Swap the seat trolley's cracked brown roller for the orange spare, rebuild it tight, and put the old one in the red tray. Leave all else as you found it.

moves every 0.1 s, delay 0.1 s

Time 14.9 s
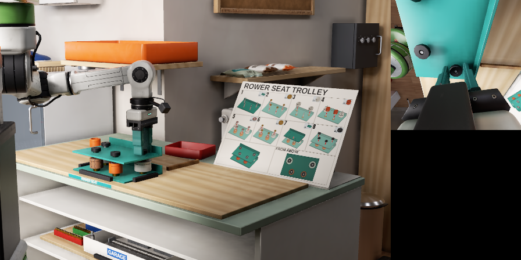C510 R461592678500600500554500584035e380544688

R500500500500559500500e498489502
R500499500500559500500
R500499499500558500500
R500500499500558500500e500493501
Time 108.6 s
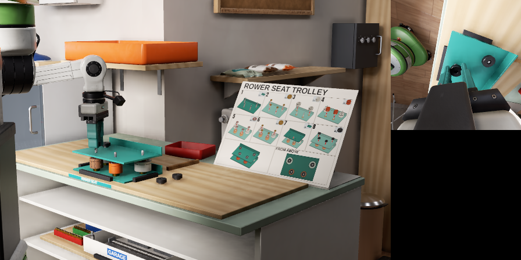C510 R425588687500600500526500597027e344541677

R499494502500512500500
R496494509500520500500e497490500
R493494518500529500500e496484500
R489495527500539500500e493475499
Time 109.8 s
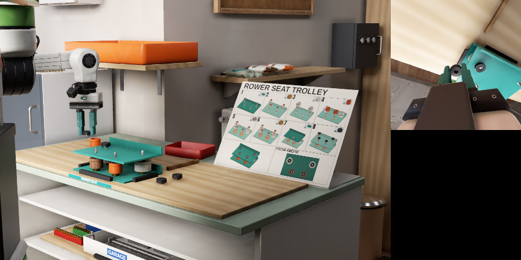C510 R413585717500600500598500478027e341529677

R491527521501551500500e505514502
R496538510501549500500e504524500
R499543503500543500500
R500539501501534500500
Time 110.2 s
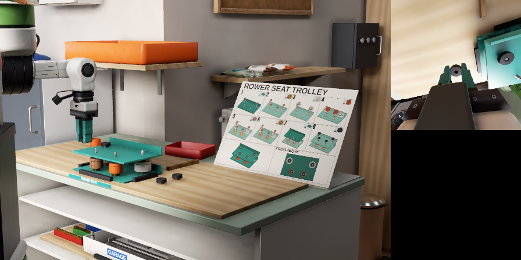C510 R410595726500600499559499419027e343535678

R500527500501520500500
R500515499500509500513
R500505499500503500500
hold
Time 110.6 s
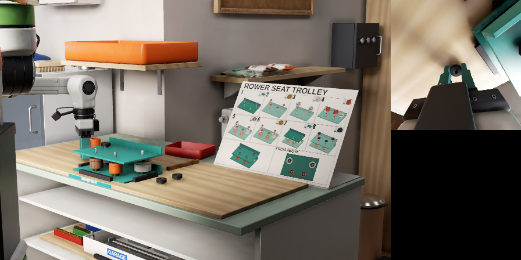C510 R410607726500600500529500404027e343541677

R500499500
hold
hold
hold
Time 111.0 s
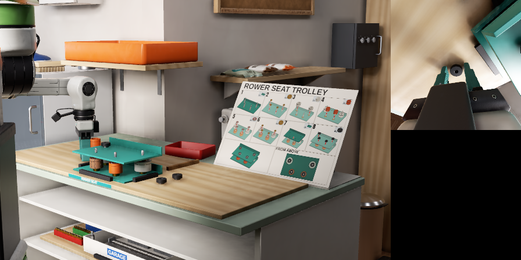C510 R410607726500600500529500404040e343542677

hold
R500494500500502500500
R500486500500507500500
R500475500500520500500
R500468500500535500500e499478503
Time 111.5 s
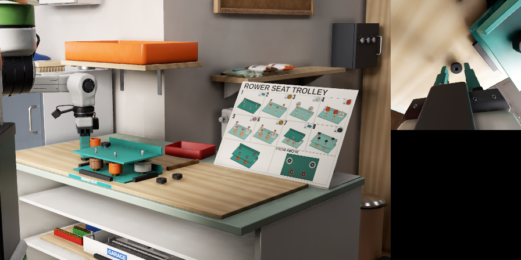C510 R410605726500600500525500403040e343540677

R501464499500546500500e498476502
R502465498500552500500e499476502
R506471494500554500500e501483502
R513478488500555500503e502486502
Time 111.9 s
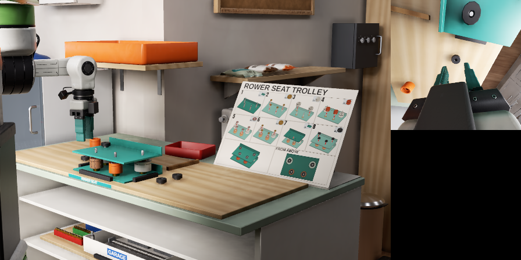C510 R410591726500600500465500406040e342531678

R521487480500555500500e506492504
R526494475500555500500e509497505
R529498472500555500500e511500506
R530501472500554500504e513498507
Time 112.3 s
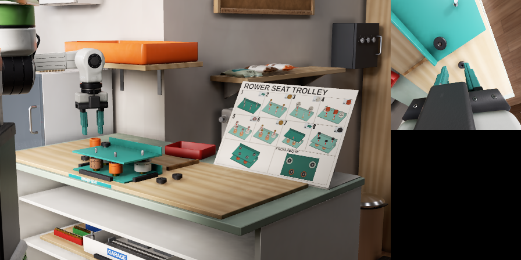C510 R417585718500600500409500459040e345527680

R526506475500547500500
R521505481500538500500
R512505488500523500500
R506506495499510500500
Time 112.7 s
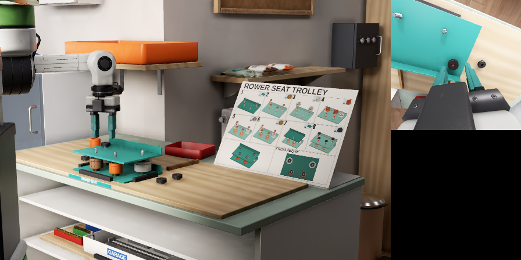C510 R429586708500600501405500530044e350528682

R501509499
R500512500
R500511500
R500508500
